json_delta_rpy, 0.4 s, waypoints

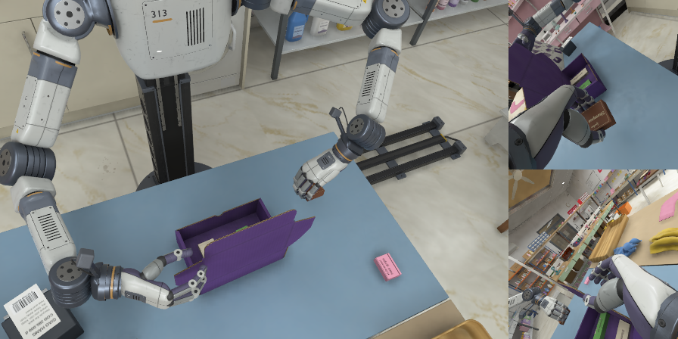R 618 -153 1095, -29 95 -13, 96 28 -5, 30, tips 15 25 125, 21 69 125, 4 69 126, -13 69 121, -27 72 110. L 467 234 940, 0 0 -100, 1 100 0, 47, tips 15 -15 124, 21 -77 125, 4 -78 125, -13 -78 122, -28 -74 109. Base. Camera 916 -237 1856, -49 31 -81, 42 90 9

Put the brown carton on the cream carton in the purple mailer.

{"right": {"position": {"x": -0.3, "y": 0.0, "z": 0.4}, "thumb": {"thumb_x": -0.1, "thumb_y": 0.1, "thumb_z": 0.0}, "index": {"index_x": 0.0, "index_y": -0.1, "index_z": 0.0}, "middle": {"middle_x": 0.0, "middle_y": -0.1, "middle_z": 0.0}, "ring": {"ring_x": -0.3, "ring_y": 0.2, "ring_z": -0.1}, "little": {"little_x": -0.1, "little_y": -0.5, "little_z": 0.0}}, "left": {"position": {"x": 19.6, "y": -147.0, "z": -0.3}, "rotation": {"roll": -0.2, "pitch": -0.2, "yaw": 1.0}, "grip": 0.34, "thumb": {"thumb_x": -0.3, "thumb_y": -17.4, "thumb_z": -3.0}, "index": {"index_x": -0.2, "index_y": 10.6, "index_z": -1.4}, "middle": {"middle_x": 0.6, "middle_y": 5.4, "middle_z": -1.1}, "ring": {"ring_x": 0.2, "ring_y": 3.5, "ring_z": -0.3}, "little": {"little_x": 0.0, "little_y": -0.6, "little_z": 0.0}}, "base": {"forward": 0.0, "left": 0.1, "turn_left": 0.0}}
